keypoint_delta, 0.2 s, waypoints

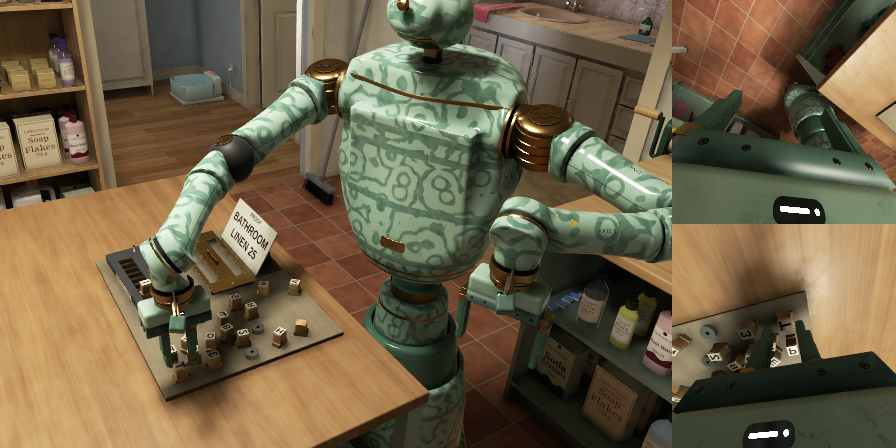R -243 733 819, 0 100 0, -86 1 -51, 32. L 281 617 741, 0 100 0, -83 0 56, 110. Base. Camera 799, 2 49 87, 100 -4 0

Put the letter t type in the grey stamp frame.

R499512499500499500500499499 L500500500 B500500500
